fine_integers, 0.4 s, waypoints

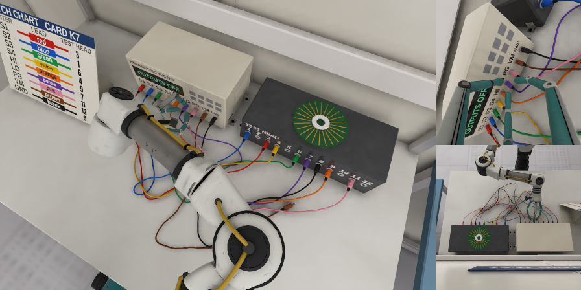R 726 24 87, 77 -4 -63, -63 12 -77, 31, tips 0 -20 198, 20 11 199, -20 11 199. Base. Camera 386 -288 724, 40 21 -89, 47 -88 0
72558,2408,8693,-15700,18006,-7819,3059,0,-1956,19843,1965,1101,19933,-2021,1097,19949,0,0,0

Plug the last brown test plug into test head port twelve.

66149,-11956,9165,-14600,19741,-8652,3436,0,-2312,19928,2042,1162,19929,-2102,1162,19945,-13,14,1
